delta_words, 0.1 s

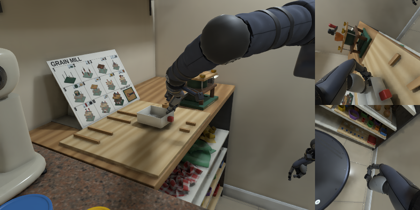R 780 821 1004, 24 93 -28, -60 37 71, 0, tips 32 78 95, 29 110 121, 5 40 64, -10 37 59, -22 37 54. L 44 350 866, -41 88 23, -48 1 -88, 0, tips 15 -40 124, 25 -50 125, 8 -52 124, -10 -40 57, -21 -40 52. Camera 1308, 0 35 94, 100 1 0

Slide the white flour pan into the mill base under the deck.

R right 0t501500500i500500500m500500500r500500500l500500500 L right 1 up 23 tipaway 0t505463480i494518491m497514491r499499499l500500500
